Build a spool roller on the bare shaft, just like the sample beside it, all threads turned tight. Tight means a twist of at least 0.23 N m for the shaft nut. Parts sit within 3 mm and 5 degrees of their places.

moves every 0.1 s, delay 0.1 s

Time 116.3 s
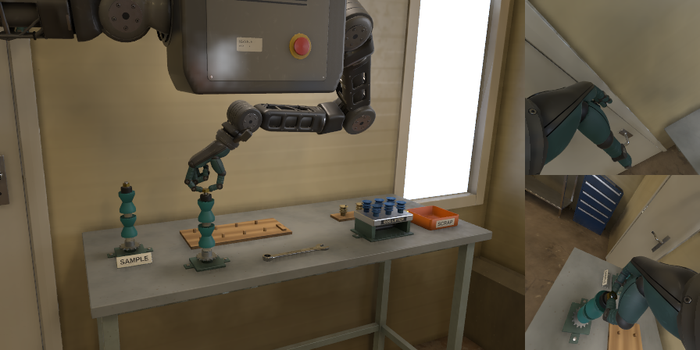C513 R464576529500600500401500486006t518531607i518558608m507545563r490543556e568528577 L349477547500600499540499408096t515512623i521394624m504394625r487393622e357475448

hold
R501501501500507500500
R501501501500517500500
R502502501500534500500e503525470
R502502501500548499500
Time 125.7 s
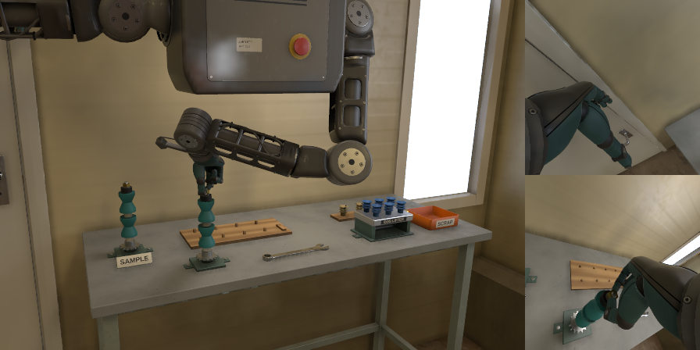C513 R465577529501600508515492599006t518532606i518561608m507545562r490543555e551550498 L349477547500600499540499408096t515512623i521394624m504394625r487393622e357475448

R499499503500440500500t500497500
R498498501500440500500i500502500m500500501r500500501
R498498500500441500500m500499505r500498504e540489572
R498498501500441501500m500498507r500497506
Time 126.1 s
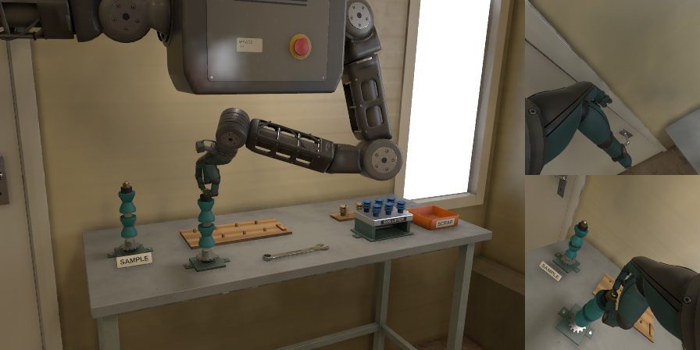C513 R465577529495600507440492579012t518528606i518565608m507545563r490543556e572550517 L349477547501600499540499408096t515512623i521394624m504394625r487393622e357475448

R498499501500441501500i499500500m500498507r500497507
R499499500499443500500m499500506r500499506
R498498500499446500500m499501505r500500504
R498498500499448500500
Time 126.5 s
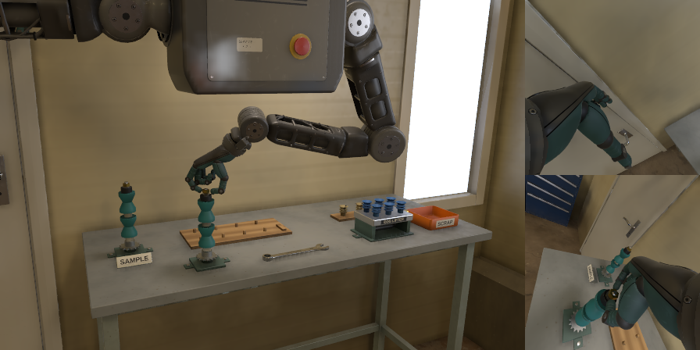C513 R465577529492600502401492512012t518528606i517566608m507543571r490540563e581542548 L349477547500600499540499408096t515512623i521394624m504394625r487393622e357475448

R498498500499448500500r500500501
R498499500499448500500r500500501
R498499500499447500500
R498499498499446500500
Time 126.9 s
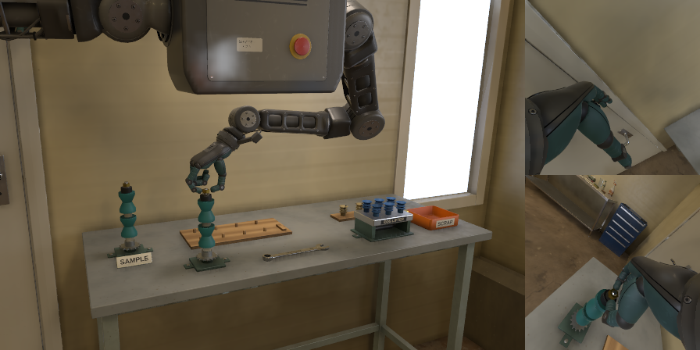C513 R465577529493600496418492444012t518528606i517566608m506543574r490540565e572530573 L349477547500600499540499408096t515512623i521394624m504394625r487393622e357475448

R498499497499443500500
R499499497499441500500
R499499497499440500500
R500500497499440499500
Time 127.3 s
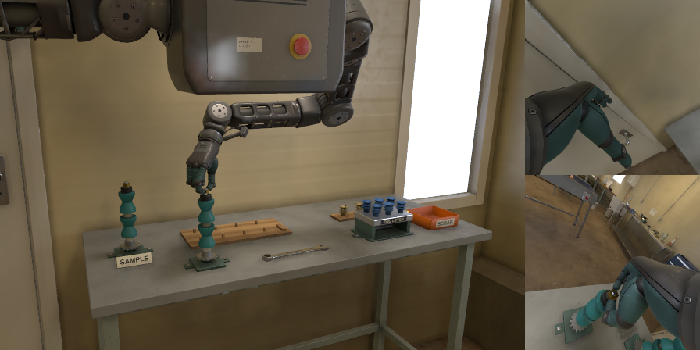C513 R465577528499600492490492401012t518528606i517566608m506543574r490540566e545523585 L349477547500600499540499408096t515512623i521394624m504394625r487393622e357475448

R500500498500440499500
R500499498500440500500e434483494
R500499498500440500500
R501499498500440500500
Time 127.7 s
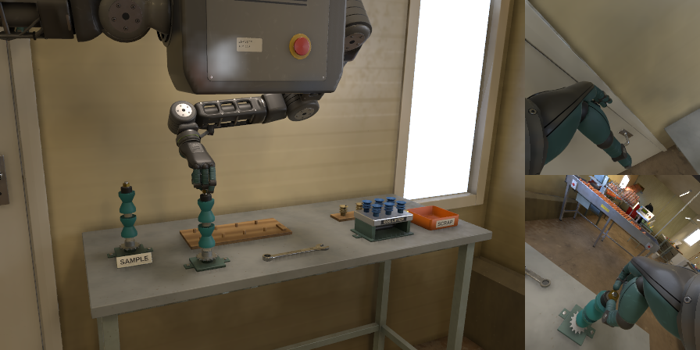C513 R465577527505600493558491419012t518528606i517566608m506543574r490540566e526519584 L349477547500600499540499408096t515512623i521394624m504394625r487393622e357475448

R502500498501441499500e461503474
R502500499501441499500
R501500498501442500500e466486485
R500499500501448500500e467473494
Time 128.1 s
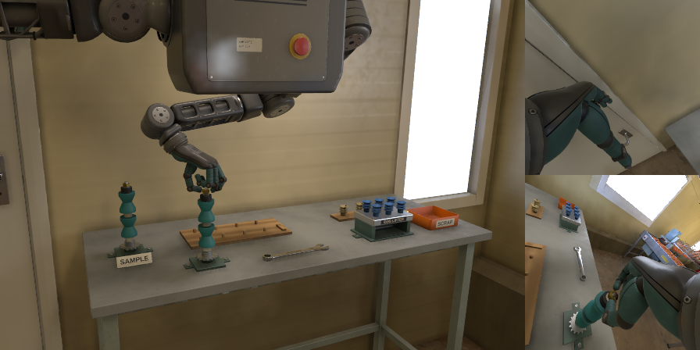C513 R466577527509600498599491488012t518528606i517566608m506543574r490540566e508517576 L349477547500600499540499408096t515512623i521394624m504394625r487393622e357475448

R500500500500469500500
R501500500500489500500
R501500500500499500500
R500500500
